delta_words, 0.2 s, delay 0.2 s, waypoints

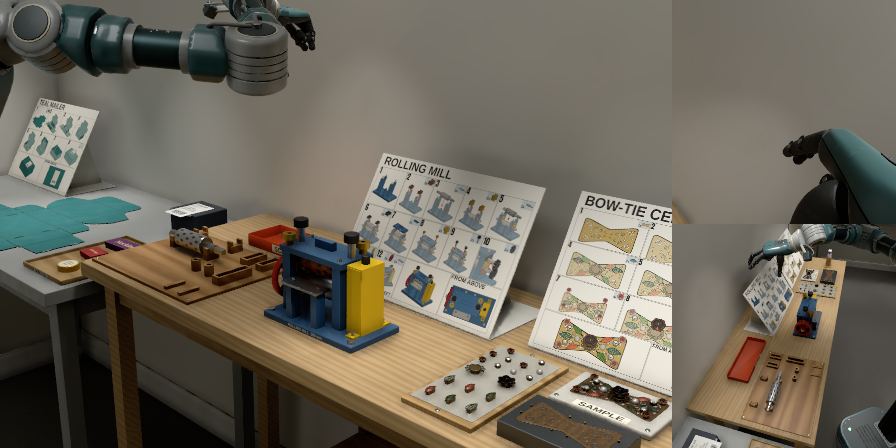R -83 180 1754, 34 90 28, 37 -40 84, 96, tips 15 -12 123, 23 106 124, 6 106 125, -10 40 66, -22 39 60. Base. Camera 648, 0 29 96, 100 0 0

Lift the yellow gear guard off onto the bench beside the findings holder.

R right 36 up 4 near 26 cw 3t500500500i499500500m499500500r500500501l501499501 B500500500
